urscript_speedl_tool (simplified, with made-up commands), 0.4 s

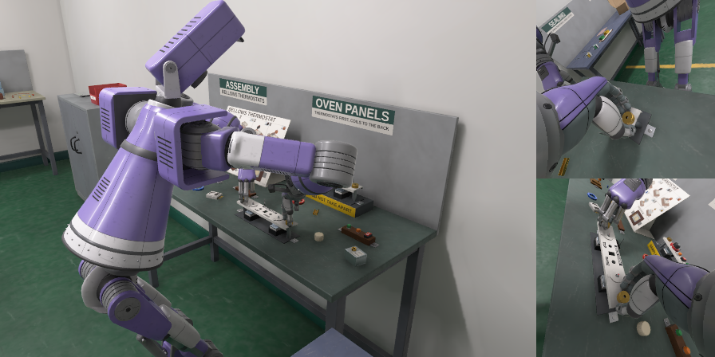R 65 622 1183, 0 100 0, -8 0 100, 30, tips 14 24 124, 24 69 125, 6 70 125, -10 42 62. L -91 623 1370, 0 100 0, -3 0 100, 32, tips 15 -23 124, 24 -70 125, 7 -70 125, -10 -41 65. Base. Camera 1493, 0 37 93, 100 0 0

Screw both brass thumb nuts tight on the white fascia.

right: speedl(in_tool([-0.003, 0.000, -0.002, 0.00, -0.01, -1.02]), a=5)
right: rq_move(173)
right: set_thumb([0.000, 0.000, 0.000])
right: set_index([0.000, 0.003, 0.000])
right: set_middle([0.000, 0.001, 0.003])
right: set_ring([0.000, -0.001, 0.003])
left: speedl(in_tool([0.000, 0.001, 0.000, 0.01, 0.00, -1.03]), a=5)
left: rq_move(171)
left: set_thumb([0.000, 0.000, 0.000])
left: set_index([0.000, 0.000, 0.000])
left: set_middle([0.000, 0.000, 0.000])
left: set_ring([0.000, 0.000, 0.000])
set_base([0.000, 0.000, 0.000])
